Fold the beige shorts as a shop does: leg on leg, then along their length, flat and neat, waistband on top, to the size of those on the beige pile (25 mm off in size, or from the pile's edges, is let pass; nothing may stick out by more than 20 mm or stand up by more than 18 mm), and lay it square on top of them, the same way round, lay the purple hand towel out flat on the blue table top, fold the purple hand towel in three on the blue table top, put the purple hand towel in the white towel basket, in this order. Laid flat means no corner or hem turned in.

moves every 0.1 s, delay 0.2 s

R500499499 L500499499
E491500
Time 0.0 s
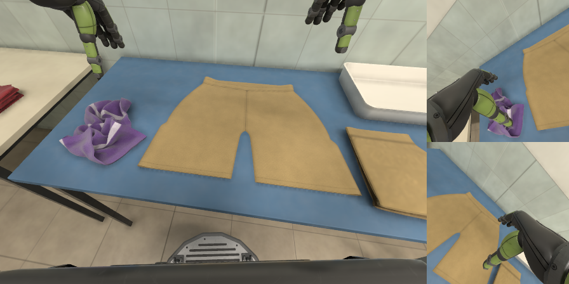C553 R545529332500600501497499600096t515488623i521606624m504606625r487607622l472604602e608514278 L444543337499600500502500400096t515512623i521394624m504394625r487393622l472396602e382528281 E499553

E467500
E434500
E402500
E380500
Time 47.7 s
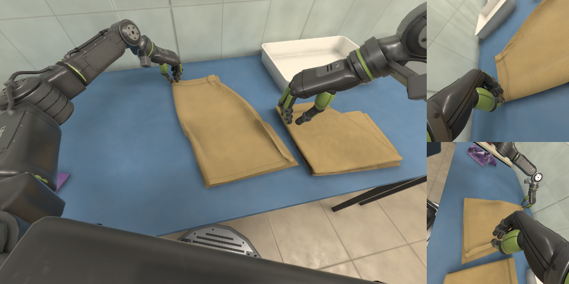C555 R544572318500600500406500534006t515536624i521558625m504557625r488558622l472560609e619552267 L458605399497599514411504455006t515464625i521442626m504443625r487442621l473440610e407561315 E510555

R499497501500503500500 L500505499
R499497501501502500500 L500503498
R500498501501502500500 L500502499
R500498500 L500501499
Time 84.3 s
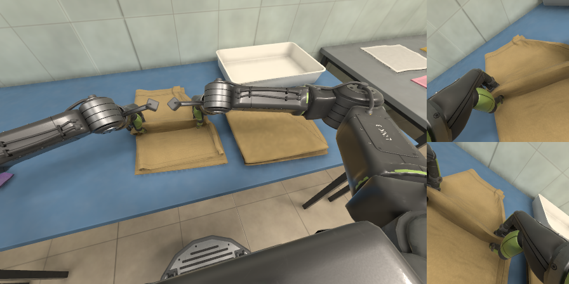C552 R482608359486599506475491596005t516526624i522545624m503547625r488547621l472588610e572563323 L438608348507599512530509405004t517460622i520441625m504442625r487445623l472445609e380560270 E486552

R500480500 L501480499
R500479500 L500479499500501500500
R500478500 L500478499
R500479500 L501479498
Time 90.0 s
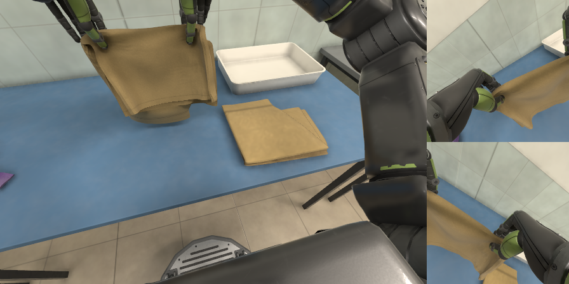C552 R482539360485598510475486596004t516526624i522545624m503546625r488547621l472588610e565528322 L438539348506599516527514405004t518461623i523441626m504442626r487447623l472447609e386527272 E486552

R501498498504500501500 L500498498504500501500
R501498497505500501500 L500498498506500502500
R501498497507500502500 L501498497507500502500
R502498498509500502500 L501499497508500502500
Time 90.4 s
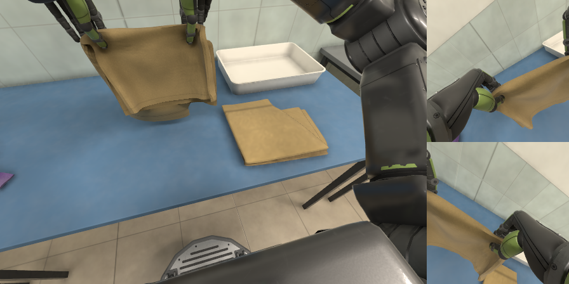C552 R482538360484597515476481595004t516526624i522545624m503546625r488547621l472588610e566528322 L438538347505598522526520406004t518461623i523441626m504442626r487447623l472447609e385528271 E486552

R502498498510500502500 L501499497510500503500
R501498497510500503500 L501499496510501503500
R501498497510500503500 L501499496510501503500
R502498497510501502500e508501498 L501499497510500503500
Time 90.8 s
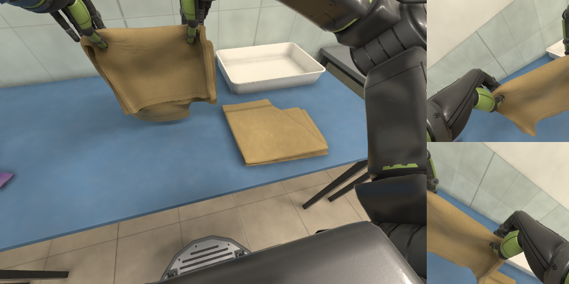C552 R482538360480594529477467591004t516526624i522545624m503546625r488547621l472588610e569530322 L438538347501594535525533409003t518460623i523441626m504442626r487447623l472447609e382530269 E486552

R502498497510501502500 L501498497511500502500
R501498497510500503500 L500499496511500503500
R501499497510500503500 L500500496510500503500
R502498497510500502500 L501499497510500503500e495503494
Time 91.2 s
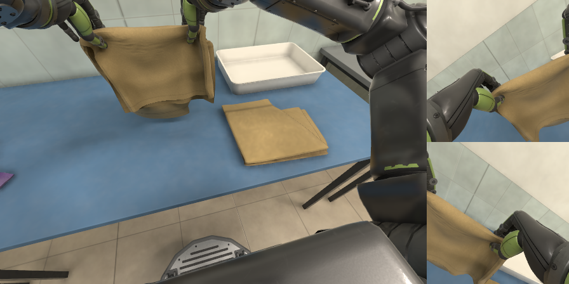C552 R483537360477587543479452585004t517527624i522545624m503547625r488547621l472588610e572531321 L438538347498587549523549416003t518460623i523441626m504442626r487447623l472447609e379533267 E486552

R502498497510500502500 L501499497510500503500
R502498498510500503500 L501499497510500503500
R501499498510501503500 L500499497509501503500
R501499498508501502500 L500499498508501502500
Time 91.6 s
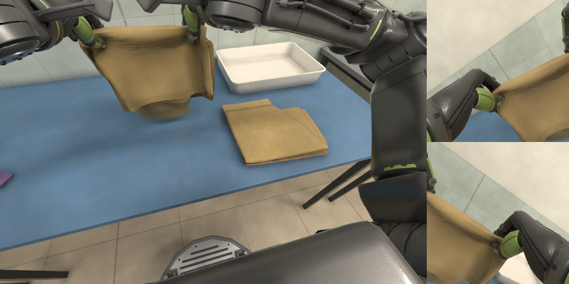C552 R483536360474579556481439577004t517527624i522546624m503547625r488547621l472588610e575534321 L438538346494578562520562424003t518460623i523441626m504442626r487447623l472447609e377535265 E486552

R501498498507500501500 L500500498507500502500
R501498498505500501500 L501499498505500501500
R501499498503500501500 L501499498503500501500
R501499499502500501500 L500499498502500501500
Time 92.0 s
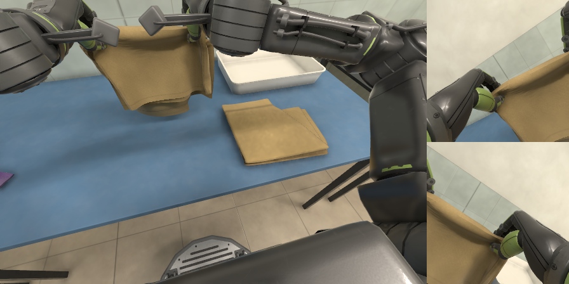C552 R483536360472572564483431570004t517527624i522546624m503547625r488547621l472588610e575536321 L438538346493572569518569430003t518460623i523441626m504442626r487447623l472447609e376537264 E486552

hold
R501499499501500500500
L501498499
hold
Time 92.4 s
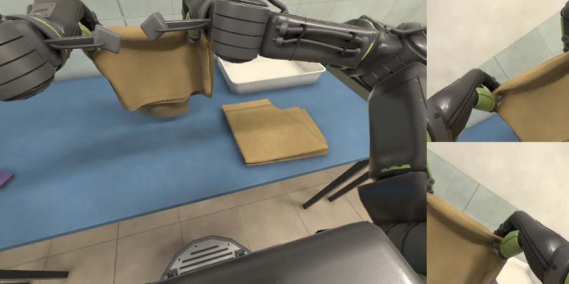C552 R483536360472570565484429569004t517527624i522546624m503547625r488547621l472588610e576536321 L438538346492570571517571431003t518460623i523441626m504442626r487447623l472447609e376538263 E486552

hold
B499496500
B496488500
B492478501
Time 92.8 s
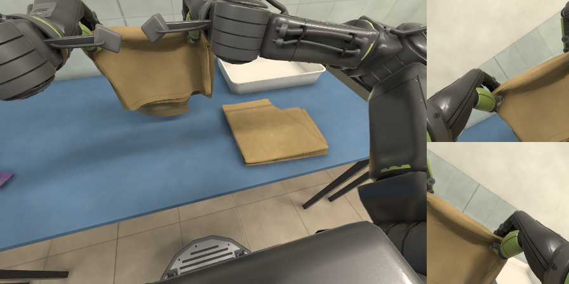C552 R483536360472570566484429569004t517527624i522546624m503547625r488547621l472588610e576536321 L438538346493570571518571431003t518460623i523441626m504442626r487447623l472447609e377538264 E486552

B488467501
B486459501
B483452501
B481446502
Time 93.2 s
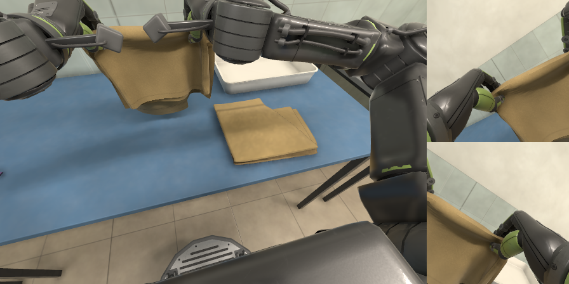C552 R484536360472570566484429569004t517527624i522546624m503547625r488547621l472588610e577536321 L439538346493570571517571431003t518460623i523441626m504442626r487447623l472447609e377537264 E486552

B480441502
B479438502
B478437502
B478439502
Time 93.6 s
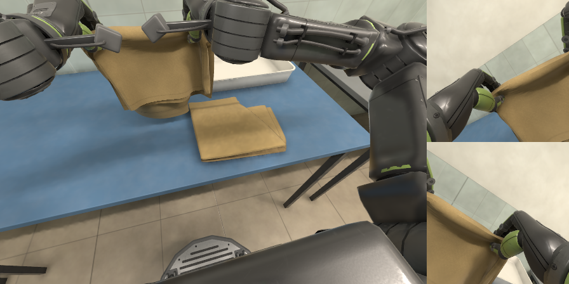C552 R483536360472570566484429569004t517527624i522546624m503547625r488547621l472588610e576536321 L438538346493570571517571431003t518460623i523441626m504442626r487447623l472447609e377538264 E486552

B479441502
B481444502
B482449502
B484456501
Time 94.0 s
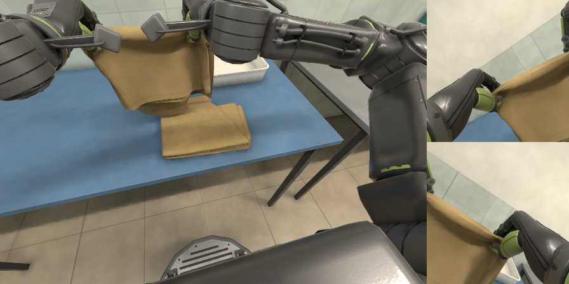C552 R483536360472570566484429569004t517527624i522546624m503547625r488547621l472588610e575536322 L438538346492570571517571431003t518460623i523441626m504442626r487447623l472447609e376538264 E486552

B487464501
B491473501
B494483501
B498493500
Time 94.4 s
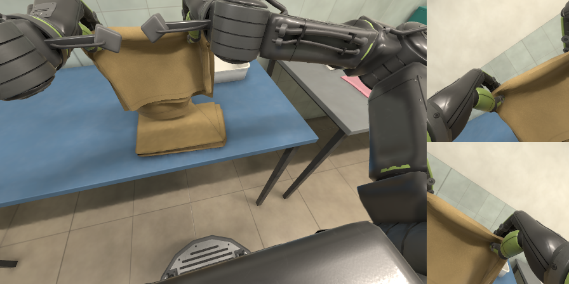C552 R483536360471570566484429569004t517527624i522546624m503547625r488547621l472588610e574536322 L437538346492570571517571431003t518460623i523441626m504442626r487447623l472447609e375538264 E486552

hold
hold
L500498499501500500500
hold
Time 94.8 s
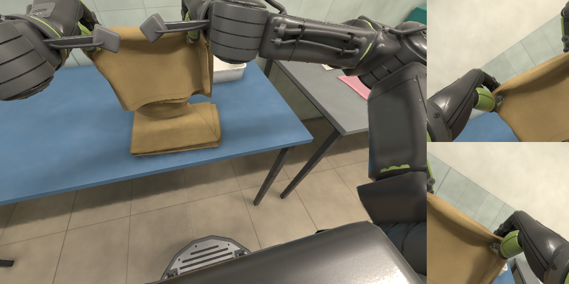C552 R483536360472570566484429569004t517527624i522546624m503547625r488547621l472588610e576536321 L437538346492571570518570431003t518460623i523441626m504442626r487447623l472447609e376538263 E486552

hold
hold
hold
hold
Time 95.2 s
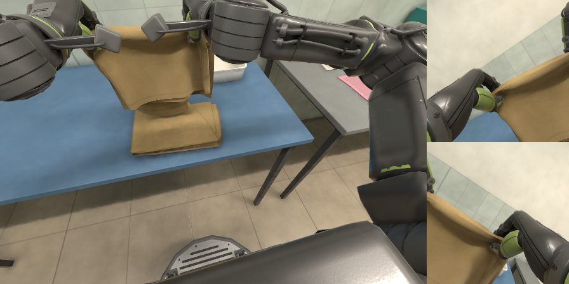C552 R483536360472570566484429569004t517527624i522546624m503547625r488547621l472588610e576536321 L438538346492570571517571432003t518460623i523441626m504442626r487447623l472447609e376538264 E486552

E504498
E521489
E543478
E557472
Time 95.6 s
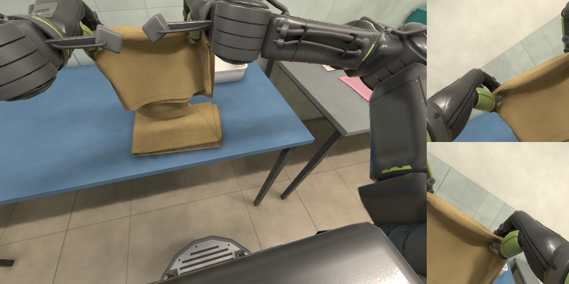C551 R486537360473570566486429569004t517527624i522546624m503547625r488547621l472588610e578537319 L441538348494570571516571431003t518460623i523441626m504442626r487447623l472447609e377538266 E487551

E548476
hold
hold
hold
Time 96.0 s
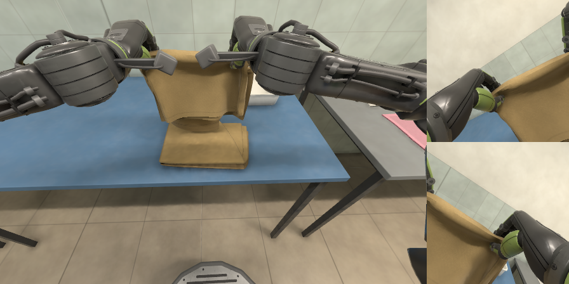C545 R513539358487570570500429571004t517527624i522546624m503547625r488547621l472588610e594539299 L466540355509570571502571430003t518460623i523441626m504442626r487447623l472447609e387540289 E499545

hold
hold
hold
hold
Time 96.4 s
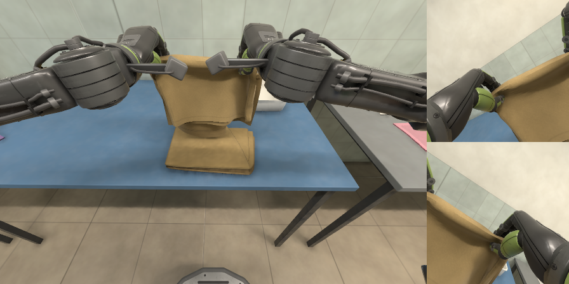C545 R515539358488570570501429571004t517527624i522546624m503547625r488547621l472588610e595539298 L467540355510570571501571430003t518460623i523441626m504442626r487447623l472447609e388540290 E500545

hold
hold
hold
hold
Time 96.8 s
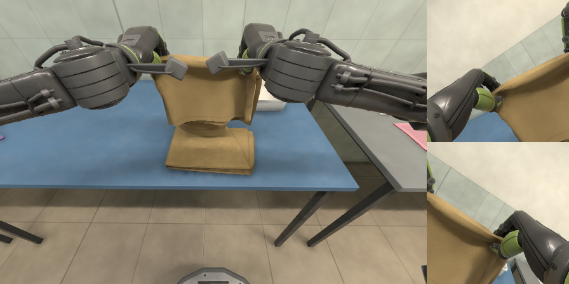C545 R515539358488570570501429571004t517527624i522546624m503547625r488547621l472588610e595539298 L467540356510570571501571430003t518460623i523441626m504442626r487447623l472447609e388540290 E500545

hold
hold
R501498501 L501498501
R502497504 L502497505
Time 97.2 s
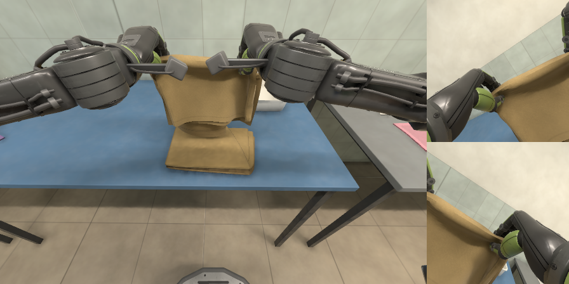C545 R515539358488570570501429571004t517527624i522546624m503547625r488547621l472588610e595539298 L467540356510570571501571430003t518460623i523441626m504442626r487447623l472447609e388540290 E500545

R504496510 L504496510
R506495516500501500500 L505495516500501500500
R507494522 L506495523
R507494526 L506495527500501500500
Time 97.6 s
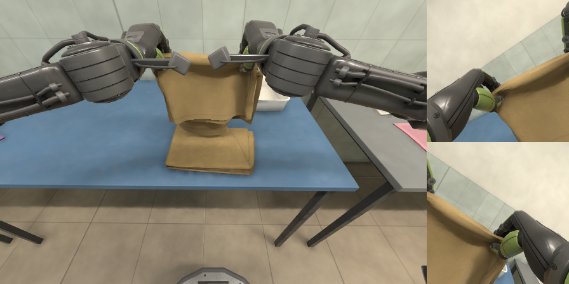C545 R516538362489570570501429571004t517527624i522546624m503547625r488547621l472588610e595539298 L469539360510570570500571429003t518460623i523441626m504442626r487447623l472447609e390540292 E500545

R507495528501501500500e497500502 L506495529501502500500e510499508
R506496529e495499503 L505496529501502500500
R503496528500501500500 L503497529
R502497528500501500500 L501498530
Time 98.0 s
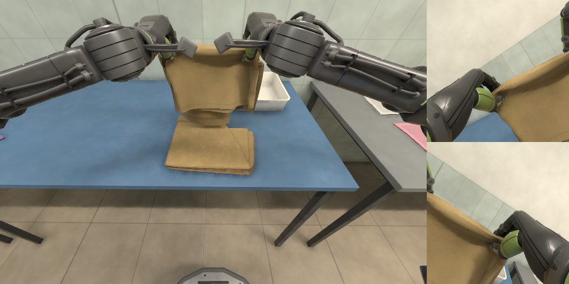C545 R519536375490570571502429571004t517527624i522546624m503547625r488547621l472588610e594540299 L472538373512570570498571429003t518460623i523441626m504442626r487447623l472447609e394540295 E500545

R501499528 L500499529
R500500526 L500500527
R500500523 L499500524
R500500520e491500505 L499501521e509500505
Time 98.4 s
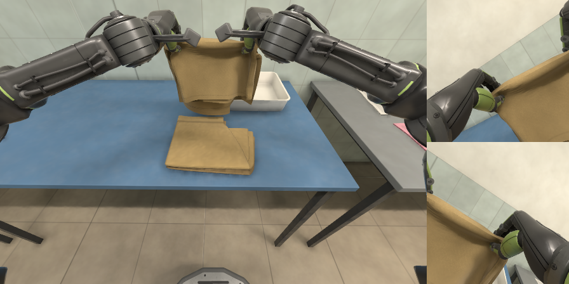C545 R519536388490571570503430571004t517527624i522546624m503547625r488547621l472588610e589541302 L472538386512571570498571429003t518460623i523441626m504442626r487447623l472447609e399541299 E500545

R501500517 L499501518
R501500514 L500500514
R500501511 L500500511
R500501508 L500501509
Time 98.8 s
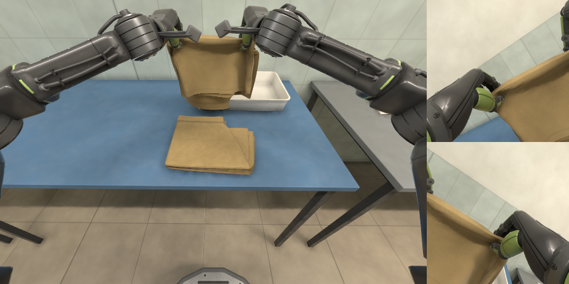C545 R519537396490570570503429571004t517527624i522546624m503547625r488547621l472588610e586541303 L472538395512570570498571429003t518460623i523441626m504442626r487447623l472447609e403541301 E500545

R500499505 L500500506
R501499503 L499499503
hold
L500498499
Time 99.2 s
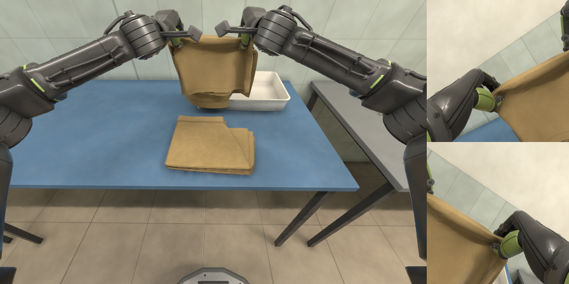C545 R519537399490570570503429571004t517527624i522546624m503547625r488547621l472588610e584541304 L472539399512570570498571429003t518460623i523441626m504442626r487447623l472447609e405542302 E500545

hold
R501498499
L500498499500501500500
hold
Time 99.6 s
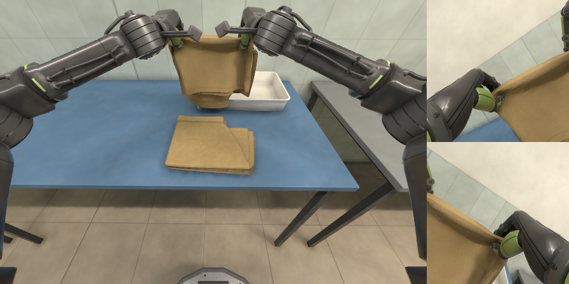C545 R519537400490570571503429571004t517527624i522546624m503547625r488547621l472588610e584542304 L472539399512570570498571429003t518460623i523441626m504442626r487447623l472447609e405542302 E500545

L499498498
hold
hold
hold
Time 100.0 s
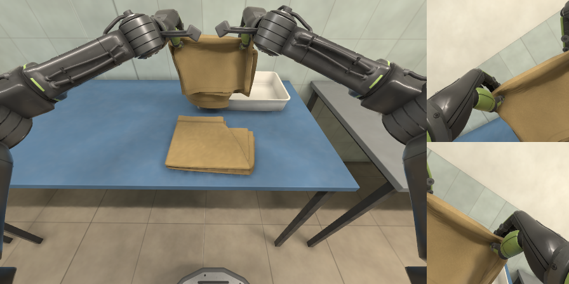C545 R519537400490570571503429571004t517527624i522546624m503547625r488547621l472588610e584541304 L472539399513570570498571429003t518460623i523441626m504442626r487447623l472447609e404542302 E500545

hold
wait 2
R500500498 L500501499
R500503498 L500503498
R500507498 L500507498
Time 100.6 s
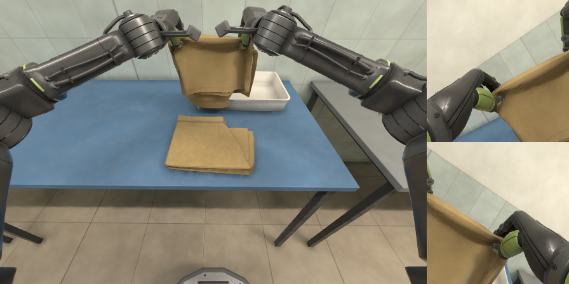C545 R519538400490570571503429571004t517527624i522546624m503547625r488547621l472588610e584542304 L472539399513570570498571429003t518460623i523441626m504442626r487447623l472447609e404542302 E500545

R500511497 L500510497
R500515496 L500515495
R501518494e505510499 L500518494
R500519492e506509498 L500519492
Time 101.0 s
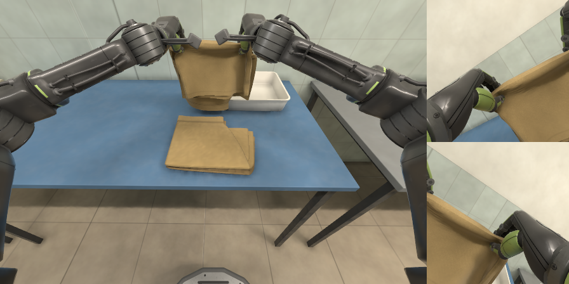C545 R519543399490570571503429571004t517527624i522546624m503547625r488547621l472588610e585545304 L472545398513570570498571429003t518460623i523441626m504442626r487447623l472447609e403545302 E500545

R500520490501500500500e506510498 L500519490501499500500
R500519488 L500519488
R500518486501500500500 L500518487501500500500
R501517485 L500518485e491510495
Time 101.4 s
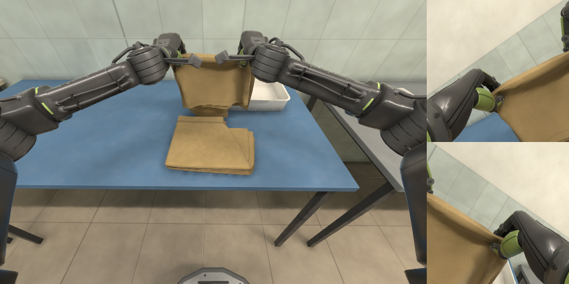C545 R519552395490570571503429570004t517527624i522546624m503547625r488547621l472588610e588550303 L472554394512570571499571430003t518460623i523441626m504442626r487447623l472447609e401551301 E500545

R500516484501500500500 L500516484501500500500e492507496
R500514482 L500514483
R500512481 L500512482501500500500
R500510481501500500500 L500510480
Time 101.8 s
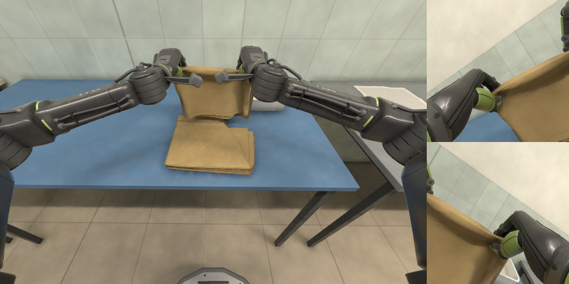C545 R519559389490569572503428569004t517527624i522546624m503547625r488547621l472588610e592554302 L472561388512569571498572431003t518460623i523441626m504442626r487447623l472447609e397554299 E500545

R500512480e508504495 L500511479501500501500
R500512479501500500500 L500512480
R500511480 L500512480501500500500
R500512481 L500512480
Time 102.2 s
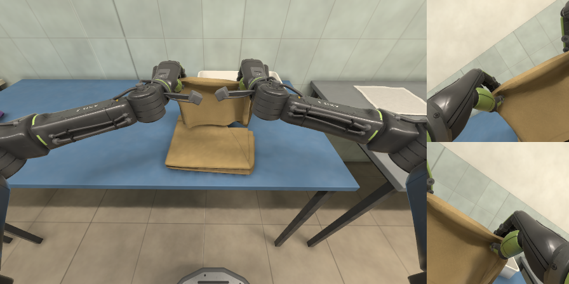C545 R519565381490567573503427568004t517527624i522546624m503547625r488547621l472588610e595557300 L472567380512568572498573432003t518460623i523441626m504442626r487447623l472447609e394558297 E500545

R500512481501500499500 L500512481
R500513481 L500512481501500500500e495506495
R500512482 L500512482
R500510485 L500510485
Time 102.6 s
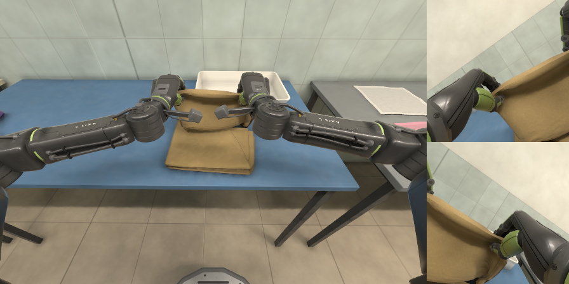C545 R519571373491567574502426567004t517527624i522546624m503547625r488547621l472588610e597561298 L472573372512567573498574433003t518460623i523441626m504442626r487447623l472447609e391562294 E500545

R500508488501500500500 L500508488
R500504491 L500504492
R501502494 L500502495
L500500497
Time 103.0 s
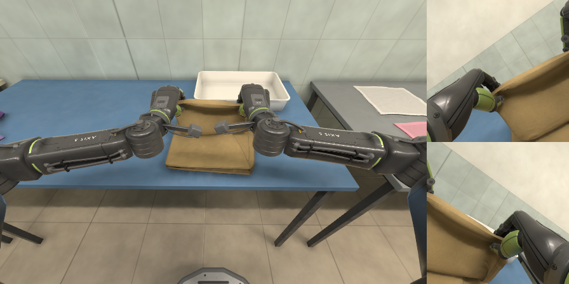C545 R519575368491566574502425567004t517527624i522546624m503547625r488547621l472588610e598564297 L472577367512567573498574433003t518460623i523441626m504442626r487447623l472447609e390565293 E500545

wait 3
R500499499
hold
L499498499
hold
hold
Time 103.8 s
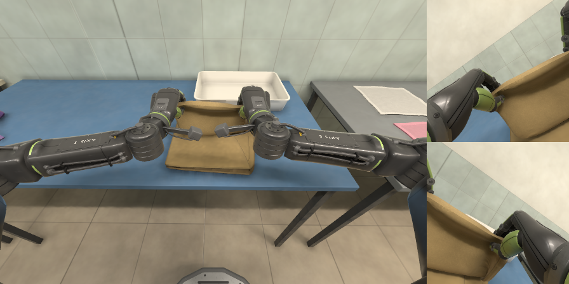C545 R519575367491566574502426567004t517527624i522546624m503547625r488547621l472588610e598564297 L472577366512567573498574433003t518460623i523441626m504442626r487447623l472447609e390565293 E500545

hold
R500500497 L500500497501500500500
R500502494 L500502495
R500506490 L500506490
R501510486e503504497 L500510486
R501512483e504507496 L500513483
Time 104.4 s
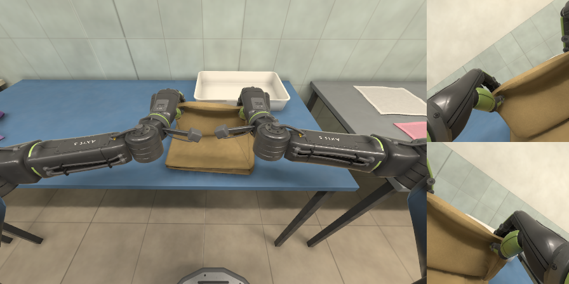C545 R519576366491566574502425567004t517527624i522546624m503547625r488547621l472588610e598566296 L472578365513566574498574433003t518460623i523441626m504442626r487447623l472447609e390566292 E500545

R500513482501500500500e503510496 L500514482501500500500
R500515481501500500500e502511496 L500515481
R500515481e503510496 L500515481501500500500
R500516482501500500500e502511496 L500516482
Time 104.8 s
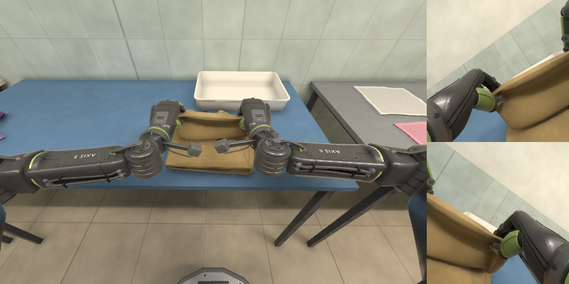C545 R519583359491566575502425566004t517527624i522546624m503547625r488547621l472588610e599569295 L472584358513566574498575434003t518460623i523441626m504442626r487447623l472447609e388571290 E500545

R500516482e500512496 L499516482
R500516482e500511496 L499516482501500501500
R500516483e500511496 L500516482
R500516483501500500500e500511496 L500516483501500500500
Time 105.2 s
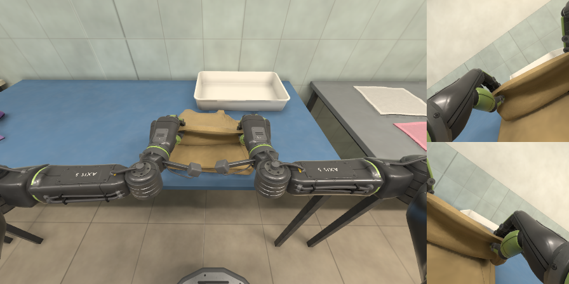C545 R519590351491565575502424565004t517527624i522546624m503547625r488547621l472588610e600574293 L471592350513565575498575434003t518460623i523441626m504442626r487447623l472447609e388575287 E500545

R500515484 L500514485
R500513487 L500513487
R500510489 L500511489
R500508491 L500509491e501504499
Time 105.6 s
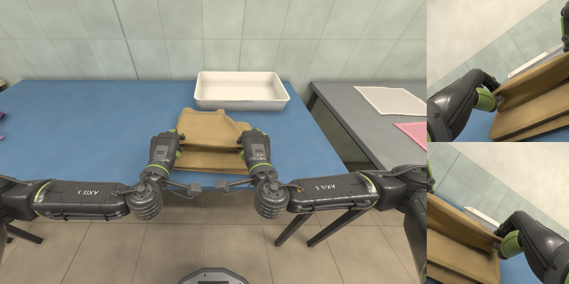C545 R519598344491564576502424565004t517527624i522546624m503547625r488547621l472588610e600579291 L471599344513564576498576435003t518460623i523441626m504442626r487447623l472447609e388580285 E500545

R500506493501500500500 L500506493
R500505494 L500504495
R500503496 L500503496
Lm500511495
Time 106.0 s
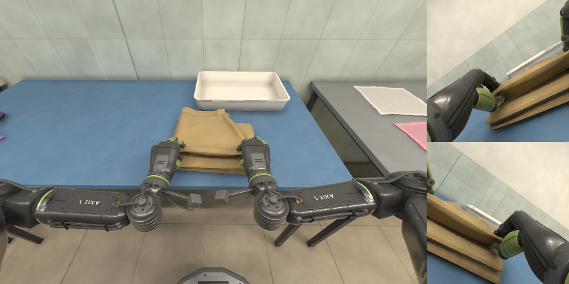C545 R519601341490564577502423564004t517527624i522546624m503547625r488547621l472588610e599582290 L471603340513564576498576435003t518460623i523441626m504442626r487447623l472447609e388582285 E500545

hold
hold
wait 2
L500499499501500500500
hold
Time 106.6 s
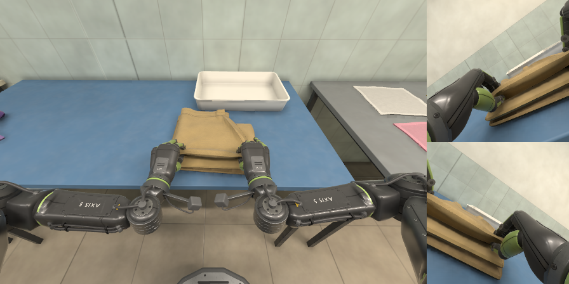C545 R519602341490564577502423564004t517527624i522546624m503547625r488547621l472588610e599582290 L471604340513564575498576435003t518460623i523441626m503442626r487447623l472447609e388582284 E500545

hold
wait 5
R499499497 L499499497
R498499496 L498499495
R497500495 L497500493
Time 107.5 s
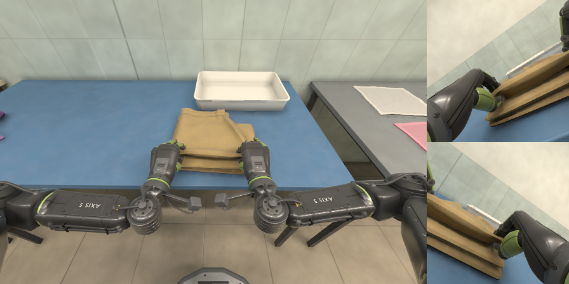C545 R519602341490564577502423564004t517527624i522546624m503547625r488547621l472588610e599582290 L471603340513564576498577436003t518460623i523441626m503442626r487447623l472447609e387582284 E500545

R497500494 L496500492
R497500494 L497500493
R498500496 L498500495
R499500498 L498499497
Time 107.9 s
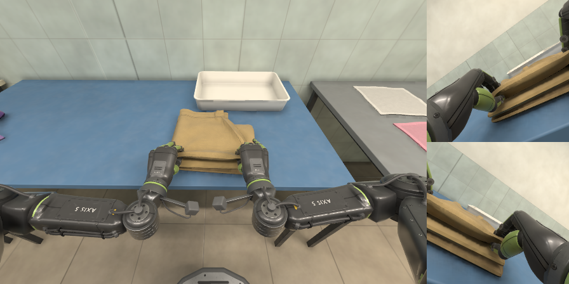C545 R517602339491564577502423564004t517527624i522546624m503547625r488547621l472588610e598584290 L470604337513564576498577436003t518460623i523441626m503442626r487447623l472447609e386583282 E500545

L499499498
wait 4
R499499499 L498499498
R497499499 L497499498
R497499499 L497499499
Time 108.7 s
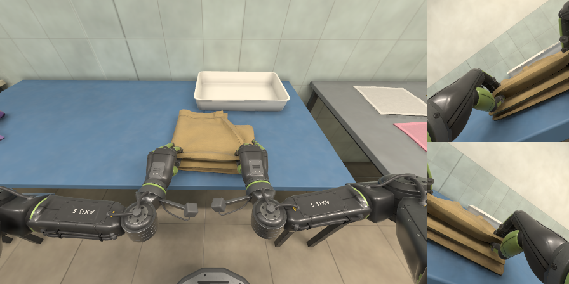C545 R517602338490564577502423564004t517527624i522546624m503547625r488547621l472588610e597584291 L470604337513564576498577436003t518460623i523441626m503442626r487447623l472447609e386583282 E500545

R497499499 L497499499
hold
hold
hold
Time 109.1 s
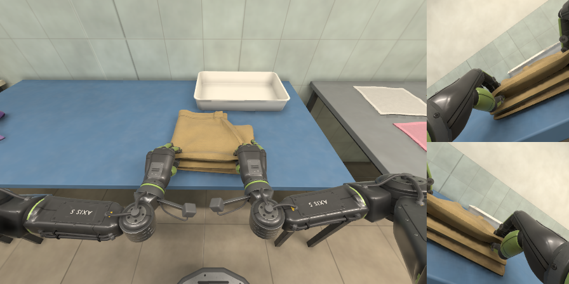C545 R516602338490564577502423564004t517527624i522546624m503547625r488547621l472588610e596585291 L469604337513564576498577436003t518460623i523441626m503442626r487447623l472447609e385582281 E500545

Rt501523493i498490496m501496497r500503501 L499498500t500480491i497515494m501508496r500501499l500498501
Rt500509498i500507501m500510500r499510502l501496501 L499497501t498498498i498501498m501496498r500492500l497488502
Rt499493501i499526503m500523501r499523501l500496500 L499497501t497518501i499486499m501487499r500480500l499478501
Rt498488501i497535503m500526501r499531501l501493500 L500497501t497525501i500480499m500482499r500477499l501476499
R500498500t498484501i498528499m501518500r500518499 L500496501t497526501i500480500m500482500r501483499
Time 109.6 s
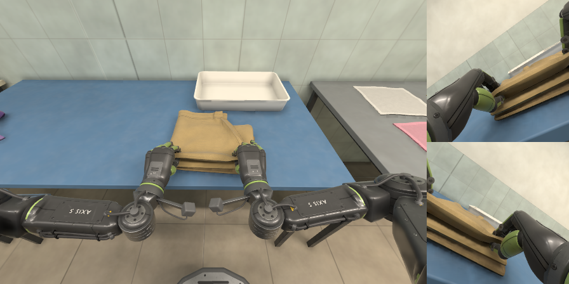C545 R516602338490564577502423564012t517528623i524553627m503557626r487557623l472585611e596585291 L468603337513564576498577436011t517464623i521438625m504437625r487438623l470436611e385582281 E500545

Ri498514497m501512499l500499499 L501497501i500491500m500489500r501491499l502491499
Rt499489500i499503498r501504498 L501498501t499515501m500496500
R500500500t499489500r501504499e500497502 L500499502t499513501
R500500501 L500498502t499513501
